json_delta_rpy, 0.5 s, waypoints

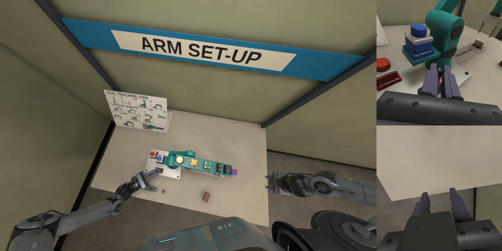R 90 -441 942, 0 0 -100, 93 -37 0, 42. L 273 180 845, 38 -88 -27, -92 -40 0, 13. Base. Camera 215 -11 1704, 36 -7 -93, -19 -98 0

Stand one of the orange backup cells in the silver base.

{"right": {"position": {"x": 0.1, "y": 0.2, "z": 0.0}}, "left": {"position": {"x": -0.1, "y": 0.2, "z": -7.2}, "rotation": {"roll": 0.1, "pitch": 0.0, "yaw": 0.1}, "grip": 0.00}, "base": {"forward": 0.2, "left": 0.0, "turn_left": 0.0}}
